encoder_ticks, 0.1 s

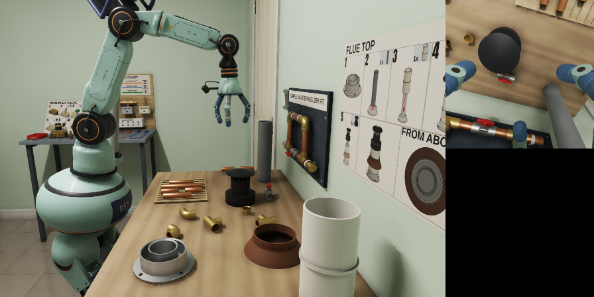R joints -8 10 91 -1 70 -81, 468 66 288, 3 0 -100, 0 100 0, 93, tips 0 -60 146, 45 26 147, -45 26 147. Torso joints 274. Base. Camera 639 -997 429, -18 96 -22, 98 18 -1
1953,2161,3081,2033,2840,1126,93,0,-60,146,45,26,147,-45,26,147,274,0,0,2048

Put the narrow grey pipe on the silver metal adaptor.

1898,2216,3002,2033,2851,1179,84,0,-51,146,42,24,147,-42,24,147,274,0,0,2048
